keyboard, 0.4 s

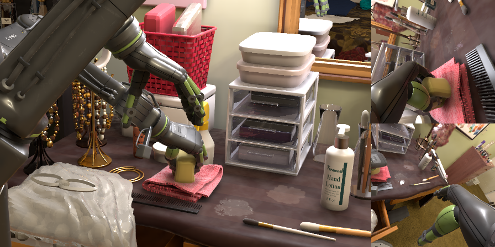R -36 297 901, 0 100 0, 95 0 32, 96, tips 15 -12 123, 21 106 124, 4 106 125, -13 107 122, -28 104 102. L 15 523 1218, 6 88 47, -100 8 -2, 23, tips 15 -23 125, 21 -61 125, 4 -61 126, -13 -56 122, -28 -57 109. Camera 1410, 1 32 95, 100 -2 0

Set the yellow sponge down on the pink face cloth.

L> z43 thumb -1 24 1 index 0 -29 0 middle 0 -26 0 ring 1 -30 0 little 0 -32 0
